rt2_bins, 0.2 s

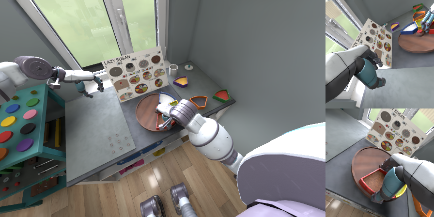R 488 -148 82, -1 1 -100, 99 11 -1, 95, tips 21 2 153, 30 117 155, 6 117 154. L 749 184 197, 0 0 -100, -53 85 0, 42, tips 22 -27 153, 34 -89 155, 9 -90 155. Base. Head -22 56. Camera 202 -26 673, 51 -20 -83, -37 -93 0

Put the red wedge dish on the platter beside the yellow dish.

0 128 128 127 128 128 128 84 128 128 128 128 128 128 128 128 128 128 128 128 128 128 128 164 128 128 128 128 128 128 128 128 128 128 128 128 128 128
